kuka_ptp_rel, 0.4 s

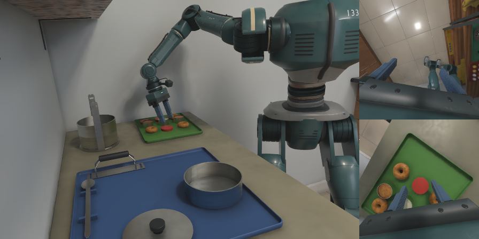R joints 66 141 -115 102 122 -60 -137, -15 -558 59, 7 31 -95, 98 -21 0, 62. L joints 98 78 -83 113 -83 102 -144, 380 374 241, 0 0 -100, 0 -100 0, 110. Torso joints 394. Base. Camera 1015 -265 388, -93 -21 -30, -20 98 -7

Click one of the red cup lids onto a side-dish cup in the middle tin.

R: PTP_REL {A1 0.96, A2 -0.84, A3 -1.46, A4 -0.74, A5 -0.37, A6 0.82, A7 -0.15}
L: PTP_REL {A1 0.00, A2 0.03, A3 0.00, A4 0.08, A5 -0.01, A6 -0.01, A7 0.05}
